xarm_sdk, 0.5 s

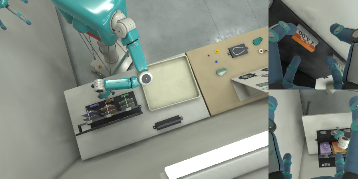R 333 -68 620, 0 0 -100, 0 100 0, 126, tips 0 -73 123, 72 0 123, 0 72 123, -72 0 123. L 416 343 75, 12 15 -98, -62 -76 -19, 71, tips 0 42 123, 42 0 123, 0 -42 123, -42 0 123. Base. Camera 413 577 1201, -13 -8 -99, -53 85 0
right.set_servo_cartesian([333.3, -68.5, 619.9, -179.8, 0.1, -179.8])
right.set_gripper_position(850)
right.move_thumb(0.0, -72.6, 123.2)
right.move_index(72.4, 0.0, 123.3)
right.move_middle(0.0, 72.4, 123.3)
right.move_ring(-72.4, 0.0, 123.3)
left.set_servo_cartesian([416.1, 342.6, 74.7, -169.1, 0.1, -39.3])
left.set_gripper_position(478)
left.move_thumb(0.0, 42.3, 123.0)
left.move_index(42.2, 0.0, 123.2)
left.move_middle(0.0, -42.0, 123.4)
left.move_ring(-41.8, 0.0, 123.3)
base.move(0.0, 0.0, 0.0)

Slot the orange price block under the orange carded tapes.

left.set_servo_cartesian([367.4, 283.7, 132.2, -169.4, 0.1, -39.4])
left.set_gripper_position(481)
left.move_thumb(0.0, 42.6, 123.0)
left.move_index(41.7, 0.0, 123.2)
left.move_middle(0.0, -42.1, 123.0)
left.move_ring(-41.6, 0.0, 123.2)
base.move(0.1, 0.0, 0.0)
